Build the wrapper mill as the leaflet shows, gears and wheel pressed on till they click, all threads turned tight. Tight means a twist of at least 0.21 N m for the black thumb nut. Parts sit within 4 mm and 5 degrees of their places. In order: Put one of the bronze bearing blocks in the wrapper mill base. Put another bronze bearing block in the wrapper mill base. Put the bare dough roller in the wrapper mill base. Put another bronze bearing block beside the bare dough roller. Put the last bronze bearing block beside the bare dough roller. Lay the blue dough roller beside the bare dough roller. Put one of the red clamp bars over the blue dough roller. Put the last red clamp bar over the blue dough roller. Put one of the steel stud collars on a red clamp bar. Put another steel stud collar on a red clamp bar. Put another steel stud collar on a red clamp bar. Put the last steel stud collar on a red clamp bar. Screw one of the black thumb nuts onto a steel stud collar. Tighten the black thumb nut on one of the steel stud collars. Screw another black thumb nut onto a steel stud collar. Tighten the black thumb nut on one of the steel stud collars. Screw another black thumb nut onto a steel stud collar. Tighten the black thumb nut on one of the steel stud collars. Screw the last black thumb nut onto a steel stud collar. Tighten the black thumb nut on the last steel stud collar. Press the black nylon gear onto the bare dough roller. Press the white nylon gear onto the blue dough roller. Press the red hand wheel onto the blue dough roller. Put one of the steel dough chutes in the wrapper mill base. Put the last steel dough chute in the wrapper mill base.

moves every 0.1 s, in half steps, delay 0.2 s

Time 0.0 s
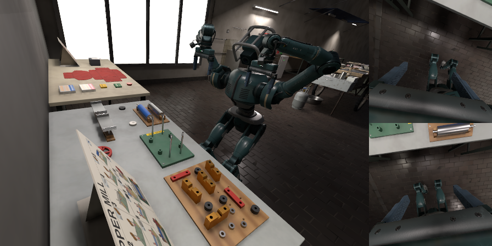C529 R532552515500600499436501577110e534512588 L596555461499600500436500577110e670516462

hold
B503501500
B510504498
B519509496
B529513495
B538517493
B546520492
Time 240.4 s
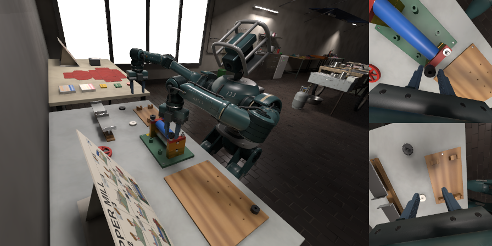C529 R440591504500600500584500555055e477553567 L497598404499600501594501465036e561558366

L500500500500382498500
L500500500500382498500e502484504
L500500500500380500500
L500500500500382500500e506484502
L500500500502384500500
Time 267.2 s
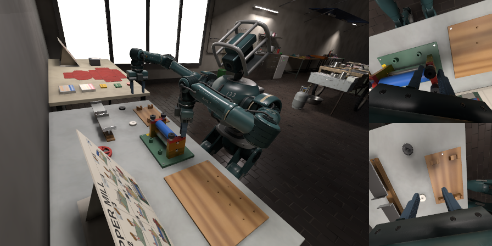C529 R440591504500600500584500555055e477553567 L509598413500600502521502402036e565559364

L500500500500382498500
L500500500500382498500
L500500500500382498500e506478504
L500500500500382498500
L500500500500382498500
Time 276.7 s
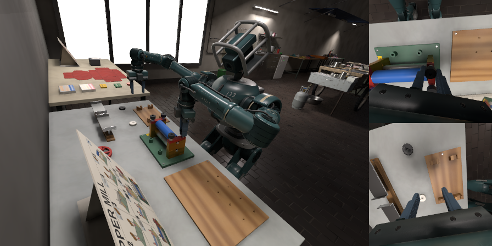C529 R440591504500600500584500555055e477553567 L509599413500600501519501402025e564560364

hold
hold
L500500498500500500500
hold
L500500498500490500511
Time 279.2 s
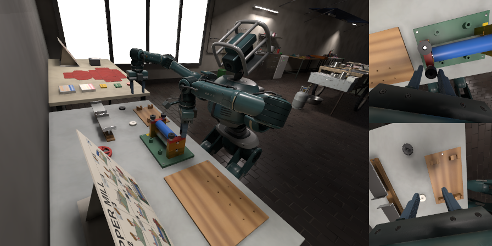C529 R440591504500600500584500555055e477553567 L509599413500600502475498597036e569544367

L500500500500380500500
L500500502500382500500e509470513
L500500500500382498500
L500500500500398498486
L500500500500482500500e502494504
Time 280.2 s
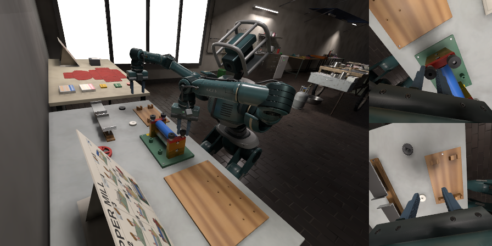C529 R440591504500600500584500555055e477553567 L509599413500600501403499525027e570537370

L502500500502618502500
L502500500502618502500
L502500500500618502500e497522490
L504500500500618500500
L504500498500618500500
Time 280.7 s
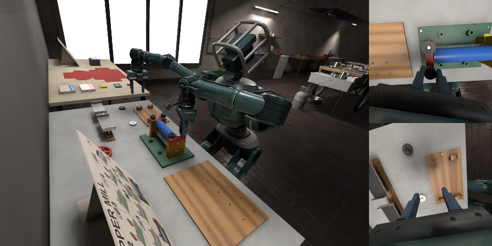C529 R440591504500600500584500555055e477553567 L508599413499600501481499598027e568545366

L504500498500618500500e496522494
L502500498500618502500
L502500498500618502500
L502500498500618502500e498518494
L502500496500618502500
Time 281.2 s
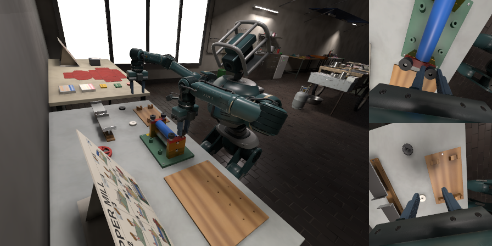C529 R440591504500600500584500555055e477553567 L509599413500600502580499560027e567551365

L502500496500620502500
L500500496500618502500e498516496
L500500496500616504500
L500500496500618504500
L500500498500618504500e496518498
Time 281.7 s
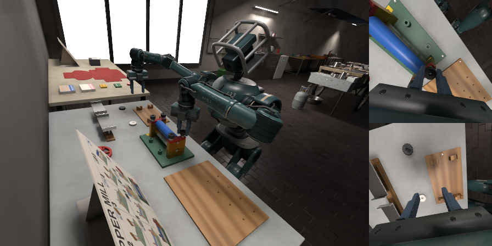C529 R440591504500600500584500555055e477553567 L509599413501600502588500453027e565556364

L498500498500618504500
L498500498500618504500e498514498
L498500498502610502500
L498500498502568502500
L498498500500524502500
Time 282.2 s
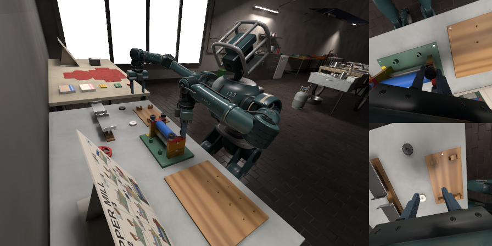C529 R440591504500600500584500555055e477553567 L509599413500600501497501400027e564561364

hold
hold
L498498500500450500510
L498498500500400500500e506484500
L500500500500382498500
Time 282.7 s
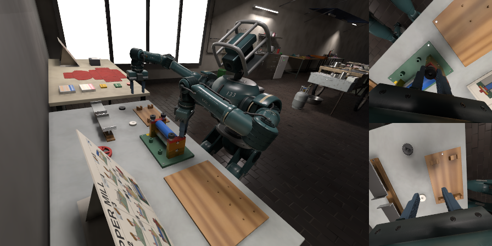C529 R440591504500600500584500555055e477553567 L509599413500600501466501406027e564562363

L500500500500380498500e508480499
L500500500500382498500
L500500500500382500500
L500500500500380500500e508480501
L500500498500382498500
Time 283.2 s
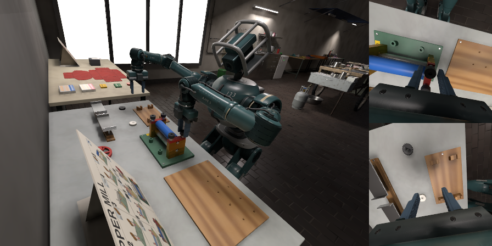C529 R440591504500600500584500555055e477553567 L509599413500600501564501423037e565558364

L500500500502382498500
L500500500500384498500e504480504
L500500500500382498500
L500500500500380498500e506476506
L500500500500382498500
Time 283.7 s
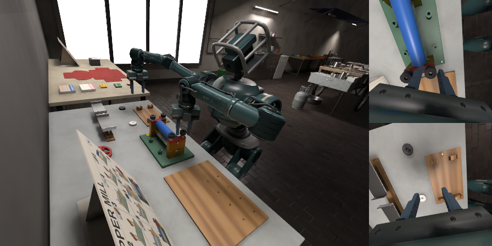C529 R440591504500600500584500555055e477553567 L509599413499600502597500525037e566553364

L500498500500384498500
L500500500500382500500e506476506
L500500500500382498500
L500500500500382498500e507476508
L500500500500382498500
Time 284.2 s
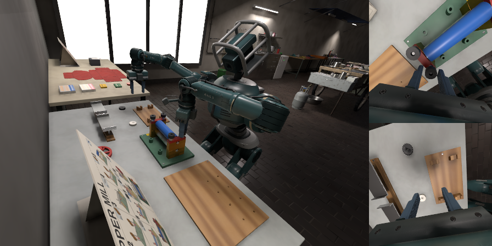C529 R440591504500600500584500555055e477553567 L509599413499600501519499598037e568547366

L502500502500384498500e509474509
L500500500500382500500
L500500500500382500500e509470511
L500500500500380498500
L500500500500382498500
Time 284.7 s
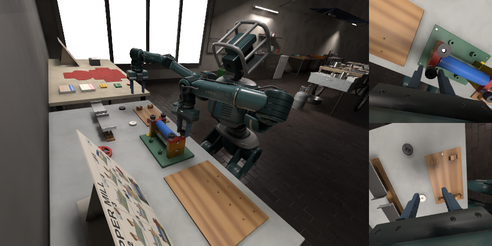C529 R440591504500600500584500555055e477553567 L509599413500600501420499560037e570540368

L500500500500390498500e507472516
L500500500500432500500
L500498500500476500500
hold
hold
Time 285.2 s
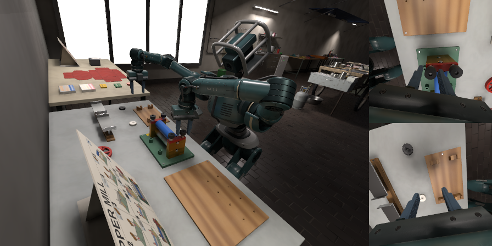C529 R440591504500600500584500555055e477553567 L509599413499600502405500468037e571533372

L500500500500546502463
L500500500500592502500
L500502500500608502500e493526486
L502502502500610500500
L502502502500610500500
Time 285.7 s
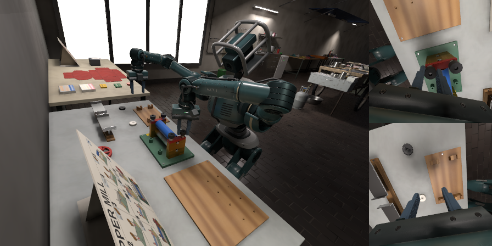C529 R440591504500600500584500555055e477553567 L509599413499600502400499499026e571536370

L502502500500608502500e495524490
L502502500500610502500
L502502500500608502500
L502502500502608502500e497522490
L504502500502608502500
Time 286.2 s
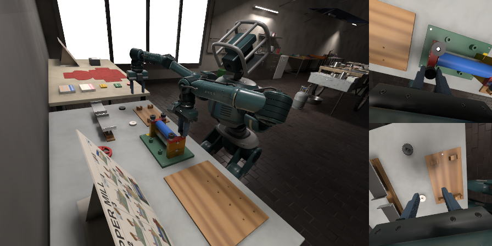C529 R440591504500600500584500555055e477553567 L508599413500600501449499586026e569543367

L504502500502608502500
L502502498500610500500e495524492
L502502498500610500500
L502502498500608502500e498518494
L502502498500606502500
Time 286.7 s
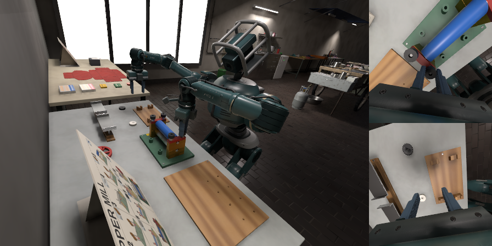C529 R440591504500600500584500555055e477553567 L509599413499600501548499588025e567549365

L502502498500608502500
L502502498500610502500e498518496
L502502498500608502500
L500502498500608502500
L500502498500604502500e498516496
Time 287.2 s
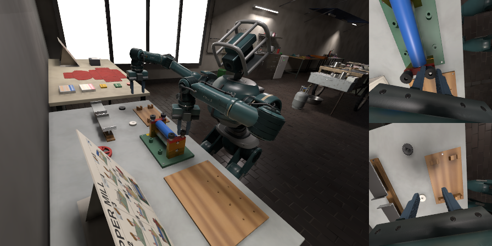C529 R440591504500600500584500555055e477553567 L509599413500600502600500504025e566554364

L500502498500578502500
L500502498500556502500
L500502498500544502500
L500502498502542504500
L500500498502540504500
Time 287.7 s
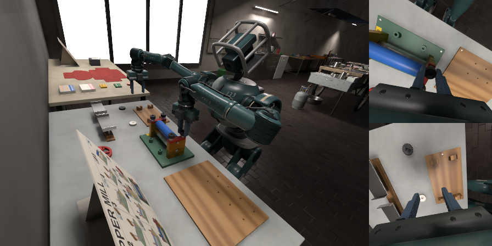C529 R440591504500600500584500555055e477553567 L509599413501600501571500429025e564558364

L500500498500540502500
L500500498500540502500e502502498
L500500498500542502500
L500500498502542504500
L500500498502540502500
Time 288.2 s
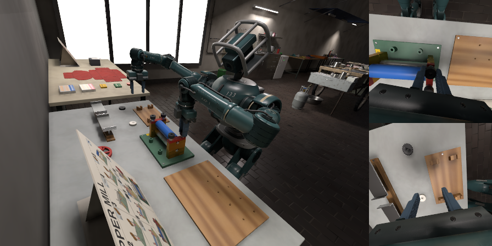C529 R440591504500600500584500555055e477553567 L509599413501600501539501408025e564559364

L500500498500532502500
L500500498500522502500
L500500500500496500500
hold
hold
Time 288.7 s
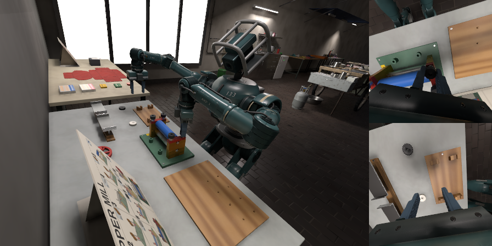C529 R440591504500600500584500555055e477553567 L509599413500600501510501400025e564561364

hold
hold
L500500500500498500513
hold
hold
hold
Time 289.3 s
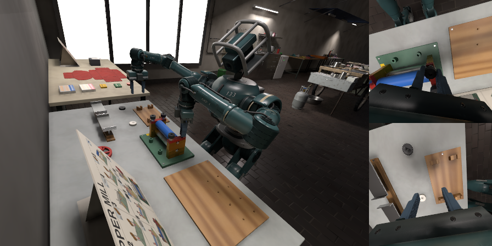C529 R440591504500600500584500555055e477553567 L509599413500600501513501401031e564561364

hold
hold
R489512509495520508500 L500480500
R475524518489544517500 L502460496e508466503
R464534527486562523500 L511458485500498500500e522458498
R456540531480576527500 L522468470500494498500e535474488
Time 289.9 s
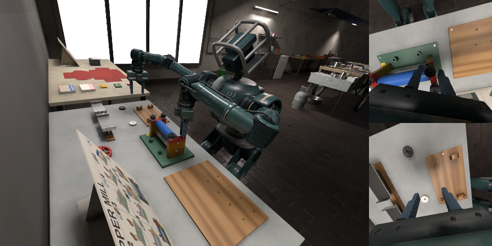C529 R438593505496600498589505545055e478554568 L509596413500600501514501401038e564560364

R452544531472580528500 L539482449500490498500e552492476
R452544533468580526500 L549490432500486500500
R452542533462580525500 L557492424500486500500
R452542533455578523500 L559492422498486498500e587492476
R454542535451574521500 L557494424498486498500e587490482
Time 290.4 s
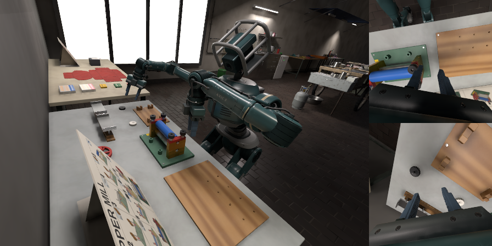C529 R425604514466593488591529471055e485565580 L518590400500600501523501403038e576555359

R454540535447570520500 L557492426498486500500e583506484
R458536531447562516500 L551494432500486500500e569514489
R464532527453552513500 L542494441500488498500
R473524520465538510500 L529496458498492498500
R485514511476524508500 L518498475
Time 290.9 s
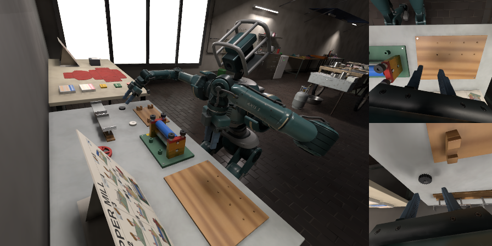C529 R413615523440577478547512412055e496578589 L534588380500600501535501406038e599556354

R492506505488512503500 L509498487500498500500
R498502502
hold
hold
hold
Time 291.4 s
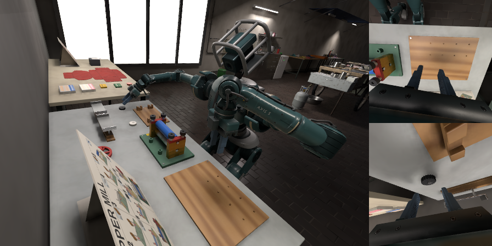C529 R410618525433571477532500405055e499580591 L537587375500600501538500408038e604558354

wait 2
R494516498
R488530495
R486536495
R488536495
R490530497
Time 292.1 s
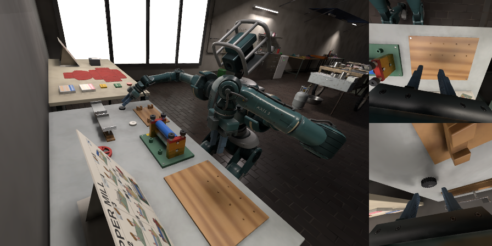C529 R408621525433571477532500405055e498579591 L537587375500600500538500408038e604558354

R492520497
R496510498
hold
hold
R500500500500500500460
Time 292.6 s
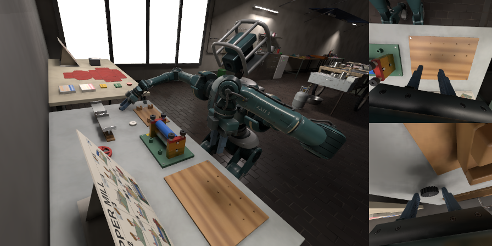C529 R406628524433571477532500405055e495577589 L537587375500600500538500408038e604558354

R500500500500500500460
R500500500500500500460
R500500500500500500460
R500500500500500500490
R500500500500500500490
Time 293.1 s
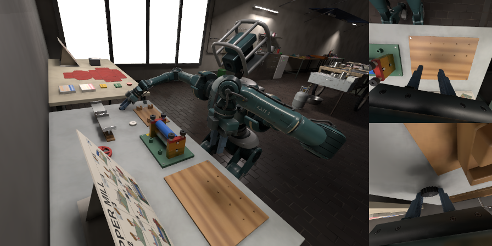C529 R406628524433571478532500405040e495577589 L537587375500600500538500408038e604558354

R500500500500500500490
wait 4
R502482498
R507466491498500498500
R524468474487508485500
R543478455474516468500
R560484438463520456500
R569486427459522453500
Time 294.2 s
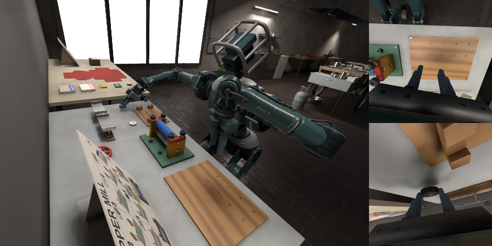C529 R408623521436573476529494405040e495577589 L537587375500600500538500408038e604558354

R573486423462524448500
R575486425468526444500
R575486425470528442500
R575484423470528440500
R575484425476528440500
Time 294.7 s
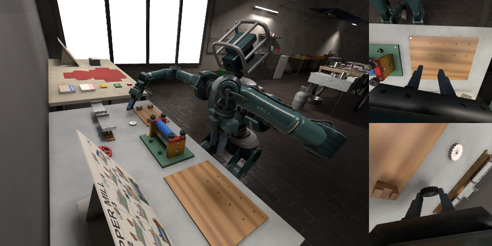C529 R427619502466585459495455411040e490573585 L537587375500600500538500408038e604558354

R575484425482528437500
R573484427488526437500
R573486427490526437500
R571498431494524440500e469482460
R570510435498522442500e469484456
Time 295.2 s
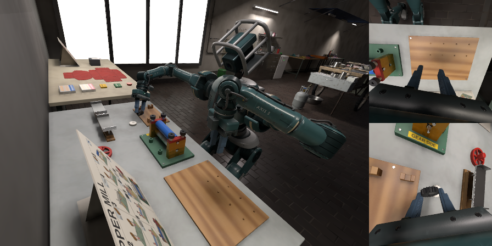C529 R448614481503584446446457428040e481567577 L537587375500600500538500408038e604558354

R562520442502520446500e471488458
R555528448503516452500
R541522455502510468500
R530514464501506484500
R522508470500502494500
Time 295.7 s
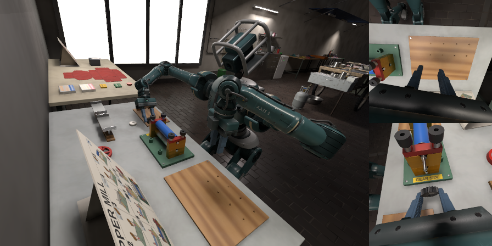C529 R466617464535573442418493443040e473564565 L537587375500600500538500408038e604558354

R518506477
R509502487
hold
hold
hold
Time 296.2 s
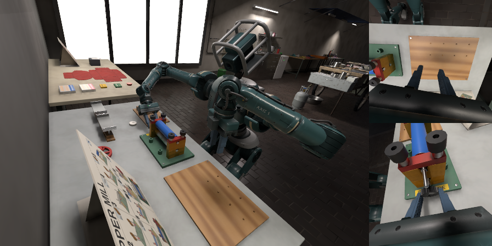C529 R471620456539571441417500445040e470564559 L537587375500600500538500407038e604558354

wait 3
R500500498
R502498494
R503498492
R502498494498502500500
R502498494
R504500494
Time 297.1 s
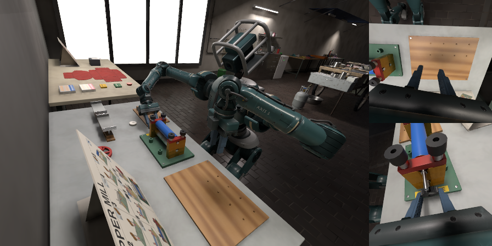C529 R472619455539571441417500445040e470564558 L537587375500600500538500408038e604558354

R506500494
R506500494
R506500494
R504500494
R502500494
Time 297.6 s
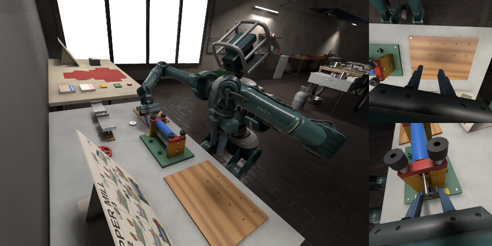C529 R473619454538570440416499445040e469564557 L537587375500600500538500408038e604558354

hold
hold
hold
R504500496
R507500491
R509500487
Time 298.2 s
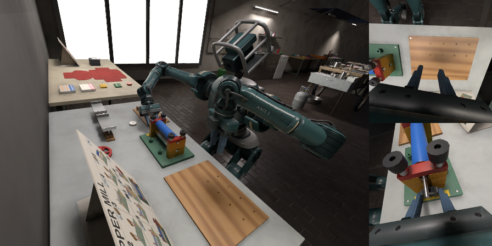C529 R473619453538570440416499445040e469563556 L537587375500600500538500408038e604558354

R509500485
R511500483
R515498479 L502502498
R514500477
R516500475
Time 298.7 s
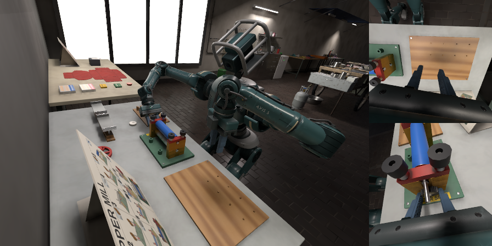C529 R474619451538571441416500445040e468563555 L537587376500600500538500407038e604558354

R516500475
hold
hold
R513500481
R509500487
R504500494
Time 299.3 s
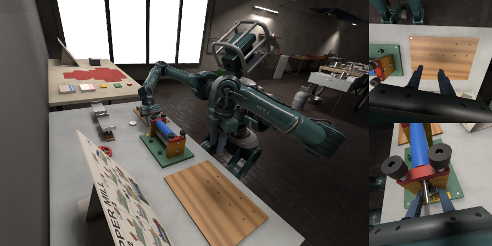C529 R474619451538572441416500446040e468562554 L537587376500600500538500407038e604558354

R500500500
R498500502
R496500504
hold
hold
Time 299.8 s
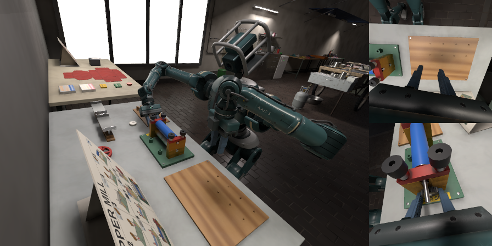C529 R474619451538571441416499445040e468563555 L537587375500600501538500408038e605558354

hold
R500500500500500500514
hold
hold
hold
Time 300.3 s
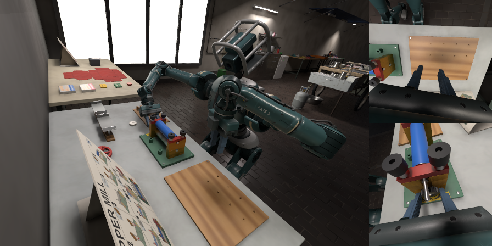C529 R474619452538571441416499445049e468563555 L537587375500600500538500408038e604558354

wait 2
R489490517
R476482534504500502500
R464488537521502507500
R456500533543502513500
R450508530564504522500e487430427
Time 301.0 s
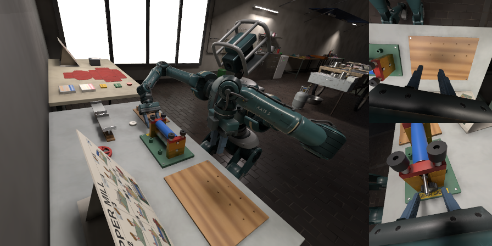C529 R472617455538572441416500445054e470563558 L537587375500600500538500407038e604558354

R442512530578506531500e487418397 L500500500
R436510532583508536500e490436384
R436506532583510538500e495454372
R436502530583510540500e499474370
R438500528579508543500e505490369
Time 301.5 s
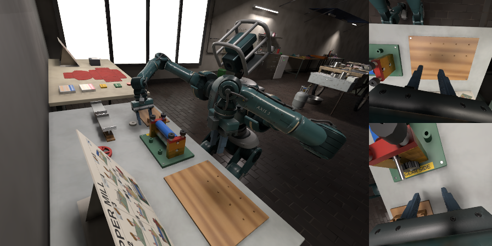C529 R457619464517598492412511453054e467548539 L537587375500600500538500408038e604558354

R444498526571506543500e514498379
R453496521559504538500
R465496514544502529500
R479498510527502518500
R490498505513500509500
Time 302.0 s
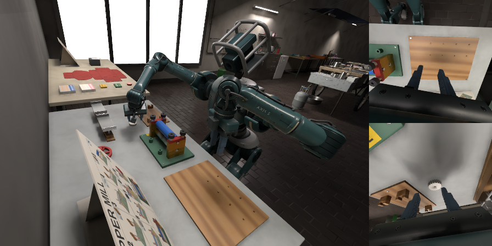C529 R442618472484581557406504467054e470544507 L537587375500600500538500408038e604558354

hold
hold
R500502500500500500500
hold
hold
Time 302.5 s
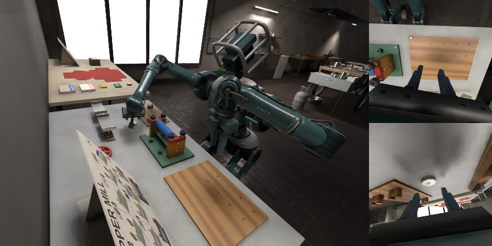C529 R439618473477571567405500468054e471546500 L537587375500600500538500407038e604558354

hold
R498514506
R495530512
R495538516
R497536514e489524509
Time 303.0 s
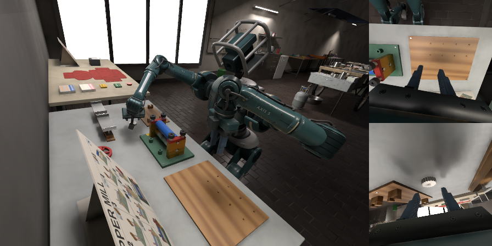C529 R438620474477571567405500468054e471546501 L537587375500600500538500408038e604558354

R497528510e487526511
R497520508e489522511
R498510504
hold
hold
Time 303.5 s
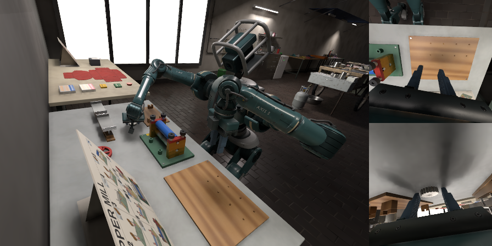C529 R437628477477571567405500468054e468552503 L537587375500600500538500408038e604558354

R500502502500500500460
R500502502500500500460
R500502500500500500460
R500502500500500500460
hold
hold
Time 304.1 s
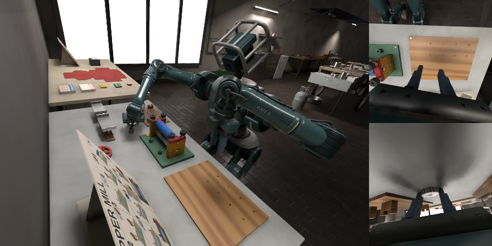C529 R437628477477571567405500468039e467553503 L537587375500600500538500408038e604558354

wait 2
R502482500
R508464497494500496500
R523466490471498480500
R539476483445496464500
R548480477431496457500
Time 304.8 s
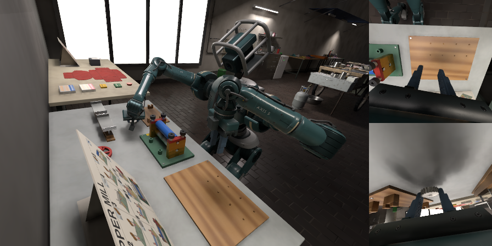C529 R439623476479575563405501468039e468550505 L537587375500600501538500408038e604558354

R556478472425494455500
R560476470419492458500
R560470470417490460500
R560468470417490462500
R556466470417492466500
